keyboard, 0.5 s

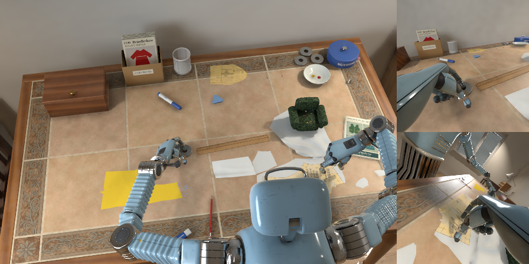R 466 1534 875, 1 100 -9, -97 -2 -24, 27, tips 17 53 128, 16 124 127, 7 69 82, -9 63 71, -21 61 62. L -116 1551 964, 55 84 -1, 4 -4 -100, 20, tips 17 -58 128, 17 -120 127, 7 -69 82, -9 -63 72, -20 -61 63. Camera 1575, -3 82 57, 100 4 0

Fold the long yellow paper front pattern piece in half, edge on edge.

R> x1 L> d1 f3 x1
